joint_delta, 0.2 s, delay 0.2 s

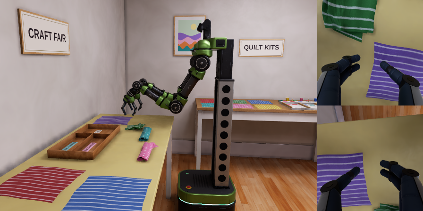R joints -19 24 97 -13 -83 -163, 626 -60 882, 0 0 -100, -100 2 0, 46, tips 0 -32 145, 12 31 146, -12 31 146. L joints -9 23 99 -7 -83 -170, 640 152 883, -1 0 -100, 100 5 -1, 46, tips 0 32 146, 12 -31 147, -12 -31 146. Torso joints 544. Base. Camera 250 2167 1326, 8 -98 -18, -100 -8 1

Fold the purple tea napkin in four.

R514553394507555500499t500500500i500499500m500500500 L507547402503555501501t500500500i500500500m500501500 B500500500
